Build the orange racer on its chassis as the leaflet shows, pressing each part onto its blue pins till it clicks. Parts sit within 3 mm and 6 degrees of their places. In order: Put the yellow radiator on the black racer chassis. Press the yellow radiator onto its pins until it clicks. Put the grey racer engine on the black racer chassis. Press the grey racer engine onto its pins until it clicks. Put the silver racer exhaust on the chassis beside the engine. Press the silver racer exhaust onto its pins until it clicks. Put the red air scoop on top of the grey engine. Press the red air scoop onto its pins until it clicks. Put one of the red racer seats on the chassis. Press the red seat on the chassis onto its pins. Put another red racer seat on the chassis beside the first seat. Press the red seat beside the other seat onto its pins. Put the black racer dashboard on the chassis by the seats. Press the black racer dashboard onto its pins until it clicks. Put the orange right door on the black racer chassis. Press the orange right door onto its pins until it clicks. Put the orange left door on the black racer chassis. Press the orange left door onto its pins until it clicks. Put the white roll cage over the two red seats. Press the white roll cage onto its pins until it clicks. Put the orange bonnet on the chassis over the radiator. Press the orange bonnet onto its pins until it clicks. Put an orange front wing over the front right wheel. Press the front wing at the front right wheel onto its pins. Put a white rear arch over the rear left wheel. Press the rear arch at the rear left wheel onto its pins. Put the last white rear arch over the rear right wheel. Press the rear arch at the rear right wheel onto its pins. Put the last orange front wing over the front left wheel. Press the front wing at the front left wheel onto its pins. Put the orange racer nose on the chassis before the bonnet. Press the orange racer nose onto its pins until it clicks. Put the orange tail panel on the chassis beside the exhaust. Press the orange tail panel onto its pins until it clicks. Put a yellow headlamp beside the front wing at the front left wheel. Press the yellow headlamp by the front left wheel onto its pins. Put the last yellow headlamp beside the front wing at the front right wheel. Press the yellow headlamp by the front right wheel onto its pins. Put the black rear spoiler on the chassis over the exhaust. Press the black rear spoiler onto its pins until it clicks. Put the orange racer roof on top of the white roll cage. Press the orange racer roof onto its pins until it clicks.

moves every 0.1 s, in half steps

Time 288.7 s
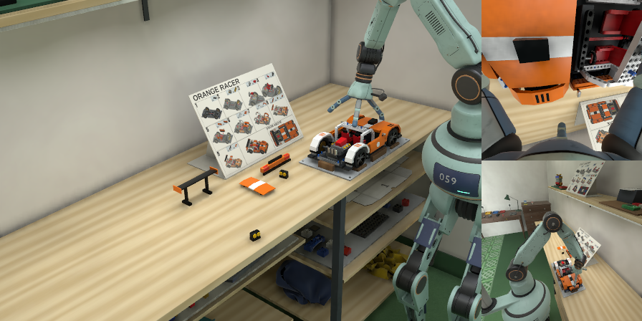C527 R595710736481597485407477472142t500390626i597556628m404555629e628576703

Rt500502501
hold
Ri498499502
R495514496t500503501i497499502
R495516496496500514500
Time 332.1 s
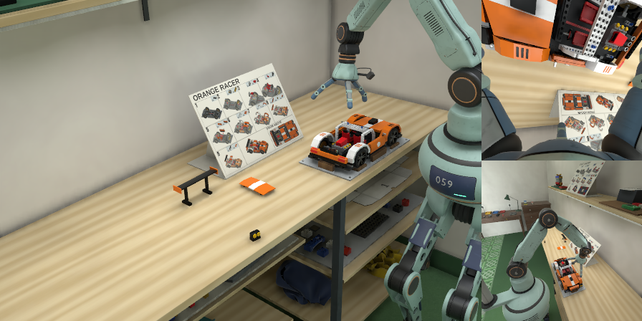C527 R582693734489597479418479447142t500391627i596555629m404555629e624573693

B550499498
B557499498
B562499497
B564499497
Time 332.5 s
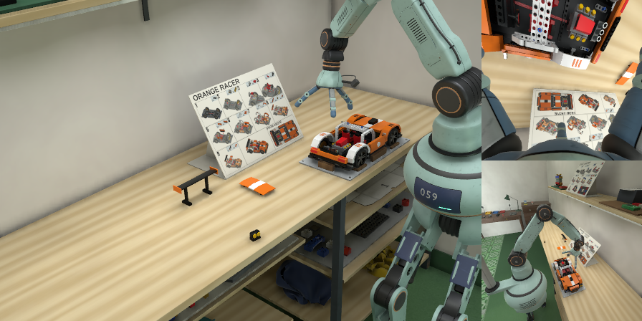C527 R565693716489597479417479448142t500391627i596555629m404555629e608573676

B564499497
B562499497
B558499497
B551499497
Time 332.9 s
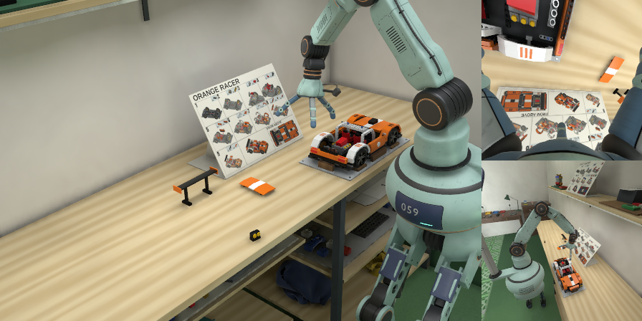C527 R547693697489597480417480448142t500391627i596555629m404555629e590573656

B543499498
B532500498
B521500499
B510500500
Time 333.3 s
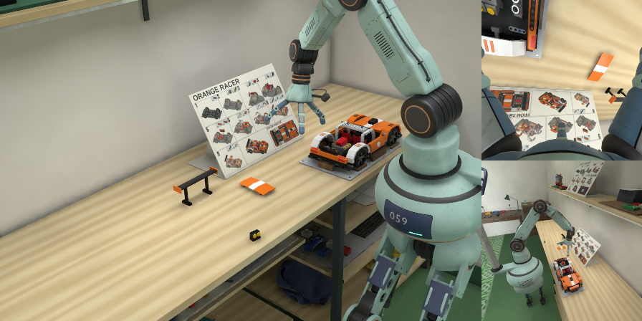C527 R539693688489597480417480449142t500391627i596555629m404555629e580573645

hold
hold
hold
hold
